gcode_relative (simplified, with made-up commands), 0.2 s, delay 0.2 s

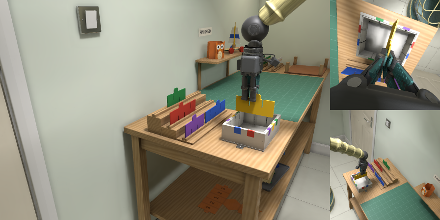R 706 -61 155, -1 -1 -100, -60 80 0, 2. Camera -50 469 441, 90 -25 -35, -28 -96 -3

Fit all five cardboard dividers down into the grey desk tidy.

G91 G1 X0.7 Y1.6 Z-11.1 A0.0 B0.0 C0.0 S0.1
